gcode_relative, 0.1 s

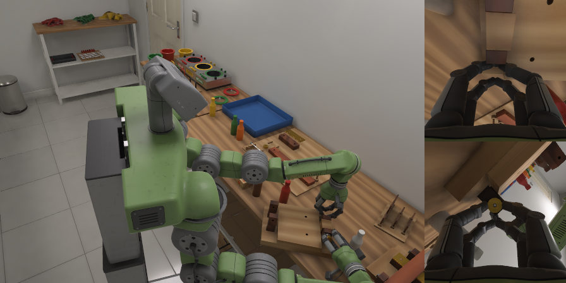R 589 -170 77, 25 93 -26, -65 36 67, 21, tips 18 -18 146, 18 18 146, -18 6 143, -18 -6 143. L 634 -58 69, -1 1 -100, -89 46 1, 6, tips 18 11 144, 18 -11 145, -18 -4 146, -18 5 145. Base. Camera -41 -665 961, 25 76 -59, 96 -29 4

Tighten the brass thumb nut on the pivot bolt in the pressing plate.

T1 G91 G1 X-2.4 Y1.1 Z1.9 A-4.2 B-7.8 C0.5 S22.7
T1 M100 (thumb) 0.0 -1.5 0.3
T1 M100 (middle) 0.0 1.3 0.3
T1 M100 (ring) 0.0 -1.3 0.3
T2 G91 G1 X0.0 Y0.0 Z0.0 A0.0 B0.0 C0.0 S0.0
